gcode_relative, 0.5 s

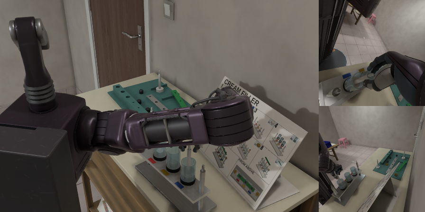R 233 -341 218, 0 0 -100, 13 99 0, 22, tips 13 22 105, 20 57 106, 5 56 105, -8 33 54, -18 32 48. Base. Camera -582 -419 862, 84 17 -52, 20 -98 -1

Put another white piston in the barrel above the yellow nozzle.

G91 G1 X-0.1 Y0.1 Z34.0 A-0.1 B-0.1 C0.0 S21.9
M100 (little) -0.1 -0.4 1.2
